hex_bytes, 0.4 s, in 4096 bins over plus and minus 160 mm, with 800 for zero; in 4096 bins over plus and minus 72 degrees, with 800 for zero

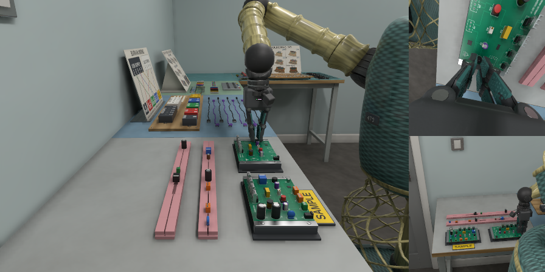R 159 283 845, 0 100 0, -100 0 1, 11. Camera 327, 0 32 95, 100 1 0

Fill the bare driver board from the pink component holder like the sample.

8037FA806801804800C59
